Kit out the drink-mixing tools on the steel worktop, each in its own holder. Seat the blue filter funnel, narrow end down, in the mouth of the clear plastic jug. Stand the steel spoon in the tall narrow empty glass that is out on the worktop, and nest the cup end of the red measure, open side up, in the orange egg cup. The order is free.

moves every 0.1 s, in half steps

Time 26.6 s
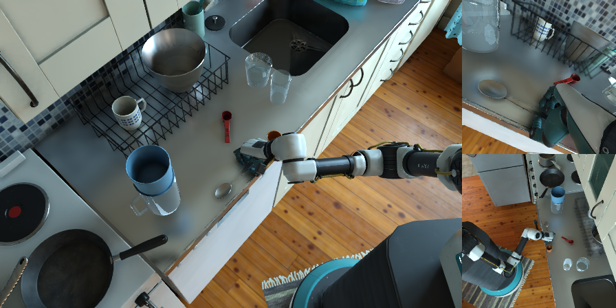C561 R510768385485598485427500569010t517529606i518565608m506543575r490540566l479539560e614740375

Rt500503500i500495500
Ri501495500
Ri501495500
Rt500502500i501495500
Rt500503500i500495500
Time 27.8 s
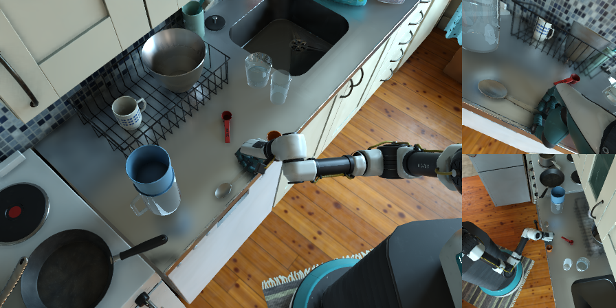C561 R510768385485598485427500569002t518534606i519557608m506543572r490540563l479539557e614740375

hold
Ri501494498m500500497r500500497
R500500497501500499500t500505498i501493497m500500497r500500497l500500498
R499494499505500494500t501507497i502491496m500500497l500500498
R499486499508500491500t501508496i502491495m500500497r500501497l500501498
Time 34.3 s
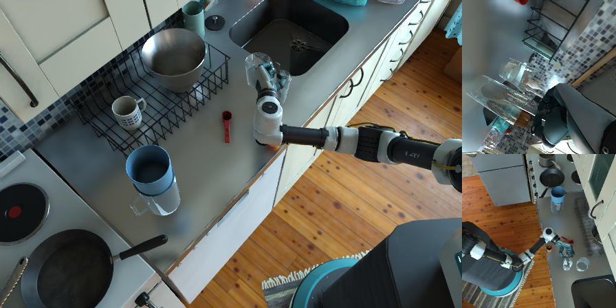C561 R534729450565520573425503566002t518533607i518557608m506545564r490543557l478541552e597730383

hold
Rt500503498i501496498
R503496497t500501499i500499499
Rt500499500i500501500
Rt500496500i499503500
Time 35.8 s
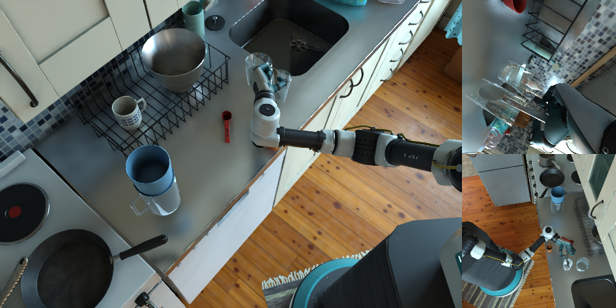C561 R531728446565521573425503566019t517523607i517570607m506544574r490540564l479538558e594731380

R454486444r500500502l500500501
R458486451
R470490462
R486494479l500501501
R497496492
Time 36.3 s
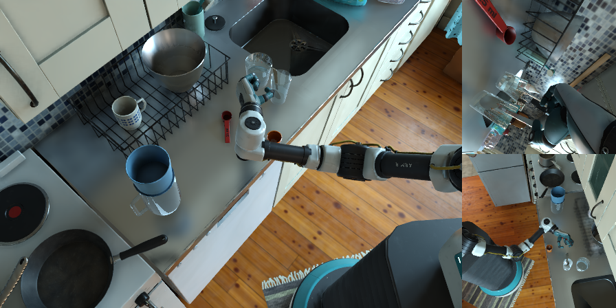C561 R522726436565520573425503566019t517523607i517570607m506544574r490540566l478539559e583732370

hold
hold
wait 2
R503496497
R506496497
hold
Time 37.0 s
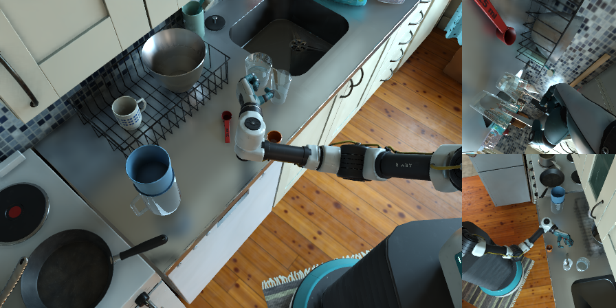C561 R522727436565520573425503566019t517523607i517570607m506544574r490540566l478539560e584732370

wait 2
Ri500500501
Rt501498504i499504506
Rt501489513i498514515
Rt502476517i498527516
Rt498469512i500530509
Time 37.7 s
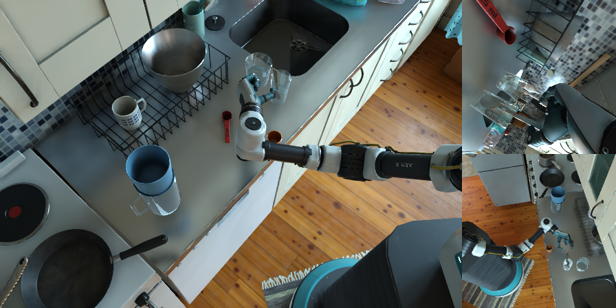C561 R522727436565520573425503566045t518507622i514591624m506544574r490540566l478539560e584732370

Rt499476505
Rt498488500
Rt499495499
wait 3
Rt499500500
hold
hold
R494492492496492502500t500505501i500492501
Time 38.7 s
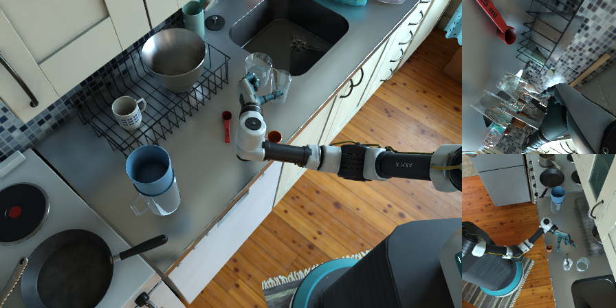C561 R522727436565521574425503566072t515488623i516605624m506544574r490540566l478539560e584732370

R482490484489484503500t500512501i499483501
R475492477483478506500i499484501
R470500473480474507500t500513500i500486500
R466508469479470505500t500512500i500486500
R466514469478470507500t500513500i500487500
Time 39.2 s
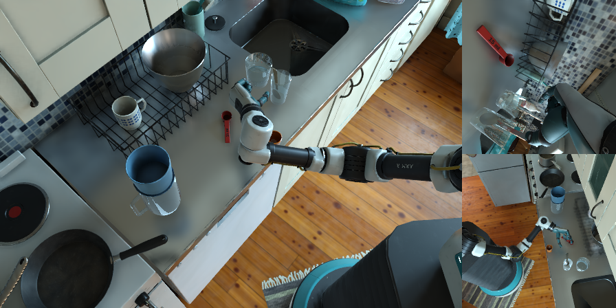C561 R513728430546536581412508546041t515506624i515581625m506544574r490540566l478539560e585733369

R466520466479470508500t500513500i500487500
R467526465479470508500t500512500i500495500
R467532462478470509500t500510500i500496500
R469534460479470511500t500498500i500499500
R470540459479470511500t500501499i500493499m500500499r500500499l501500499
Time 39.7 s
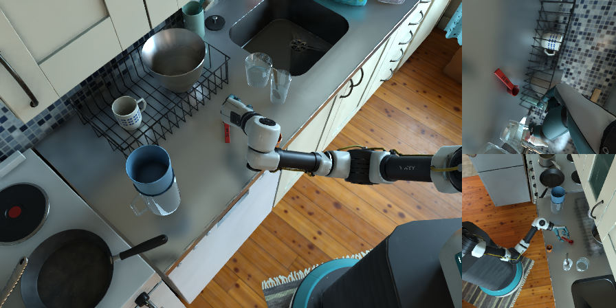C561 R503737421520554582402507519025t515518624i515572625m506544574r490540566l478539560e589736369

R468544458478470509500t500503500i500498500m500500501r500500501l501500500
R471548457481472509500t500505500m500500501
R473548459481474509500t500504501m500500501r500500501
R479544467485480508500t500502500i500496500
R486534477489486506500t500508498i501490498m500500497r500500497l500500498
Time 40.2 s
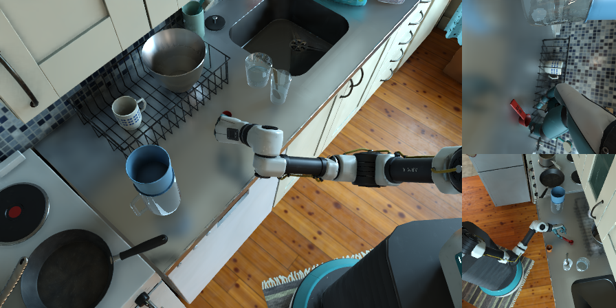C561 R495750411498567574400501496018t515523624i515568625m506543574r490540566l479539560e595739368

R494520486494492503500t500501500i500501500m499500500r500500499l500499500
R500504494i500504500m500500501
Ri499506501m500500502r500500501l500500501
hold
R500498500t500498500i500502500
R499514504500502500500t500498500i500502500
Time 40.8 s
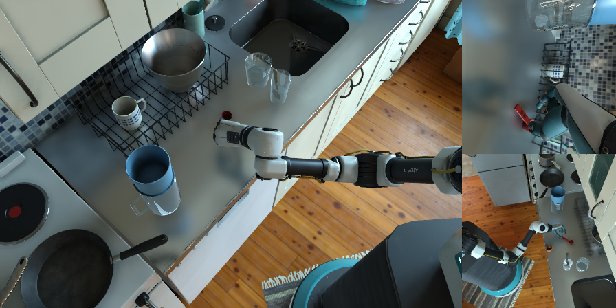C561 R494753410496568573400500494018t515524625i515570625m506543575r490540566l479539560e596739368

R496530507500504500500
R498538509
R498536509500502500500
R500532508
R502524507
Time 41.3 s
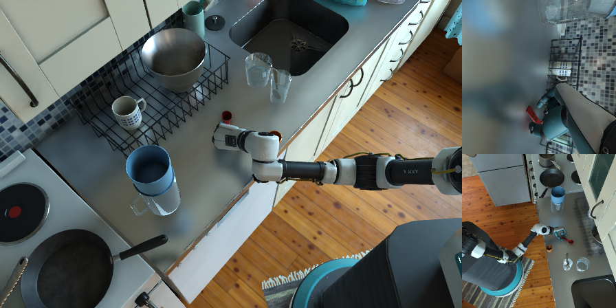C561 R493762413498568573400500496021t515522624i515572625m506543575r490540566l479539560e596740366

R503512503
R501502499
hold
hold
Rt501506500i500496500
hold
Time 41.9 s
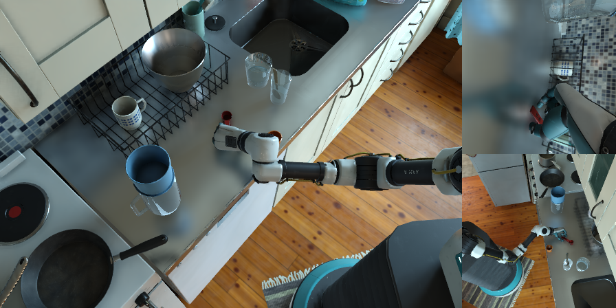C561 R494764413497568573400500496020t514522624i515572625m506543575r490540566l479539560e596740366

hold
Rt501505500i500495500
Rt501505500
Rt501505500i501495500
Rt501505500i501494500
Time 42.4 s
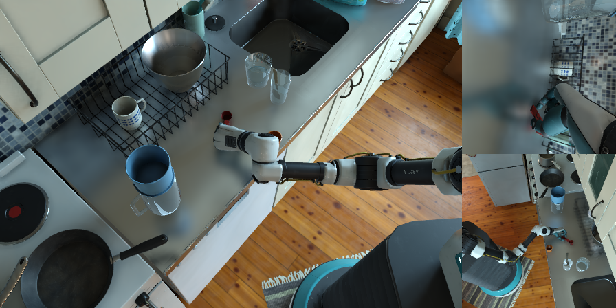C561 R493764413497568573400500496010t514531625i515567626m506543574r490540566l479539560e596740366

Rt501505500i501494500
Rt501505500i501493500
Rt501505500i501493500
Rt500505500i501492500
Rt501503499i501494498
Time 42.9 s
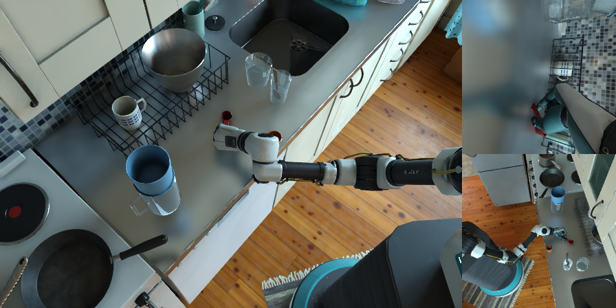C561 R493763413497568573400500496003t515535625i515563627m506543575r490540566l479539560e596740366

Rt501507497i502491496m500500498r500500499l500500499
Rt501511496i502487495m500500497r500500497l500500497
Rl501500497
Ri502489497m500500497r500500497
Rm500500497r500500497l501501498
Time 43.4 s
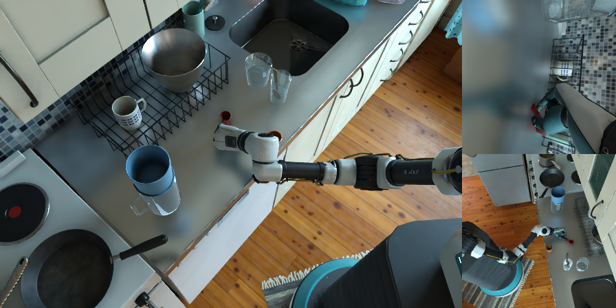C561 R493764413497568573400500496002t515535624i515562626m506544571r490540562l479539557e596740366

Rm500500497l500500498
Rm500500497r500500497l500500498
R503494500m500500497r500500497l500500498
R503482500
R501464499t501509497i501490497m500500497r500501498l500501498
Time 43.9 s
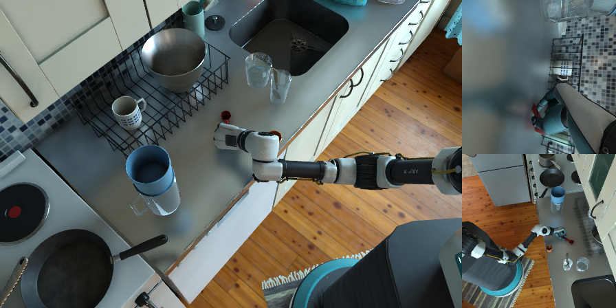C561 R494762413497568573400500496002t515535624i516562626m507544567r491540559l479540553e596740367

R501446499t501506498i500494498m500500497
R504428493500502500500t501505499i500495499m500500499r499502500
R509410487501506499500m500500501r499501501l500500501
R520400475501510499500m500500502
R532402465501516499500t501506498i501493498r500500501
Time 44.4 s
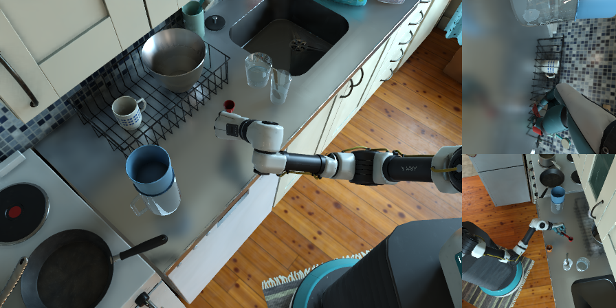C561 R497742410501568573400501501003t515535625i515562626m507544566r490542559l478540553e593738369

R546414453501524499500t501507498i501492498
R558432445501530499500t501508497i501491497
R567460442501536499500t501509497i501491497m500501499r500501499l500501499
R574496443500538500500t501510497i501490497m500501498r500501498l500501498
R573528447499536501500t502511497i502489497m500500497
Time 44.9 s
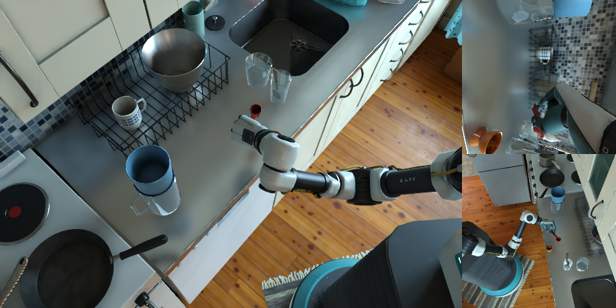C561 R513732396521568570404500529003t515535624i515561626m507545565r490542558l478541552e589741356

R566552457499532501500m500500497r500501498
R552558467499526501500t501511497
R534552477500518500500
R518534486500510500500t500509497i501491497l500501499
R508514494t500506498i500494498m500500501l501500500
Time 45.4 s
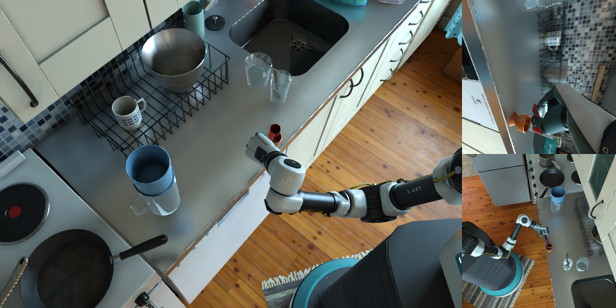C561 R523744390532569565410499545003t515535624i516561626m507545563r490543556l478542551e598747346

Ri500495499m500500502r500499501l501499501
R501498499499500499500m500499503r500499502l501499502
Rt501506499m500499503r500499503l500499502
Rt501505499m500500503l500500502
R501506499
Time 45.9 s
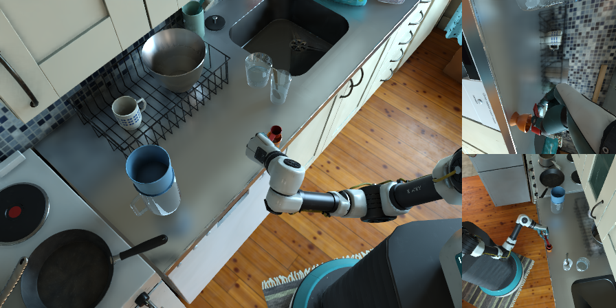C561 R523745390532569564411500545003t515535625i515562626m507544566r490542559l478541553e598747346

R500524500500500497500
R500538500
R501540499
R503528497
R501512499
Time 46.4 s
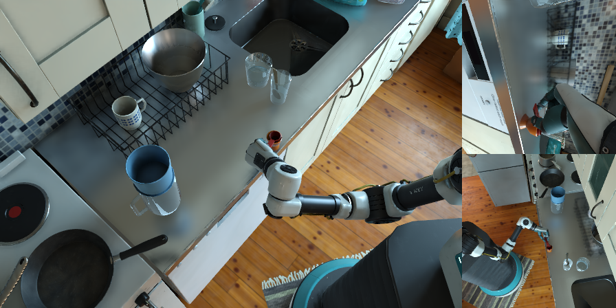C561 R523753391533569564411502545003t515535625i515562626m507544567r490542560l478541554e601748346

R501500499
hold
hold
Rt500503499i500497499
Rt499500500i500499500
Rt500498500i500502500
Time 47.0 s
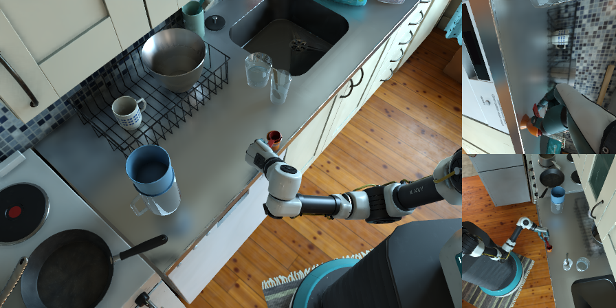C561 R523753391533569564411502545004t515535625i515563626m507544567r490542560l478541554e601748346

Rt500496500i499504500
Rt501489499i500510499m500500502r500499502l500500501
Rt500487499i500511499m500499503r500498503l500500502
Rt500490500i500507500m499499505r500498503l500500503
Ri500502500m499499505r500499503l500500502
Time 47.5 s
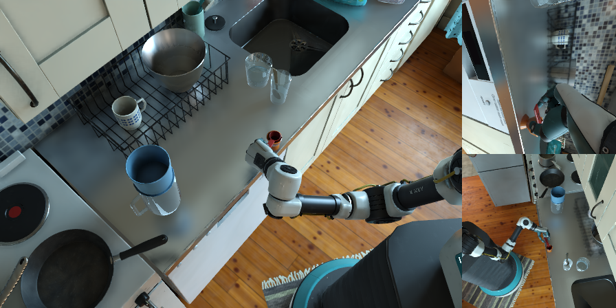C561 R523753391533569564411502545021t515522624i515574625m507543570r490540562l478541556e601748346

Rl500500502
Rr500500502
R500486494r500500502
R495464487m500501501l501498502
R491444478
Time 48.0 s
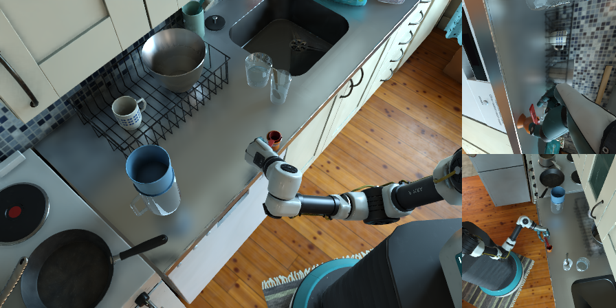C561 R523749389533569564410502545023t515520625i515573626m506543574r490540566l479540559e600748345

R487434469
R481432458
R475436447
R470444438
R469448433
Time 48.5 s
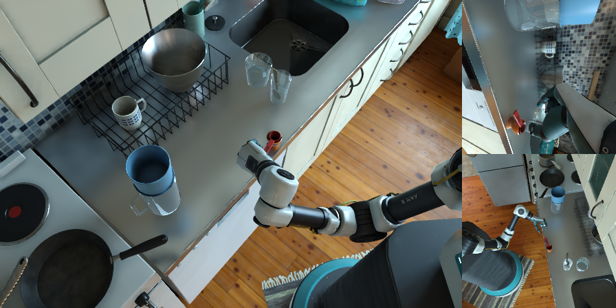C561 R516734377533569564411502545023t515520625i515573626m506544574r490540566l479539560e587744332

R472456442
R480466454
R489478471
R497488486
hold
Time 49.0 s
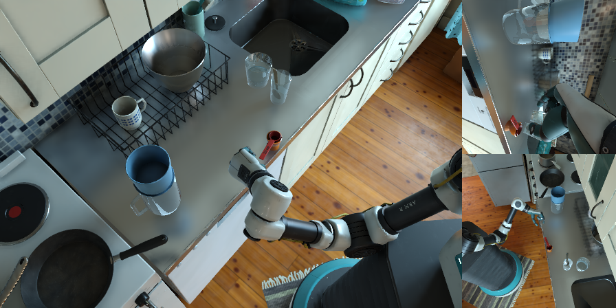C561 R512728369533569564411502545023t515520625i515573626m506544574r490540566l479539560e579739322

hold
hold
hold
hold
hold
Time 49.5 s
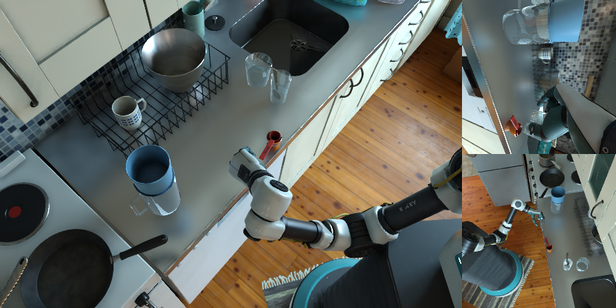C561 R512728369533569564411502545023t515520625i515573626m506544574r490540566l479539560e579739322

hold
hold
hold
hold
hold
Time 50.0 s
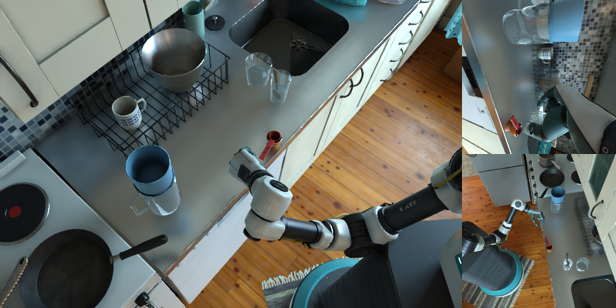C561 R512728369533569564411502545023t515520625i515573626m506544574r490540566l479539560e579739322

done
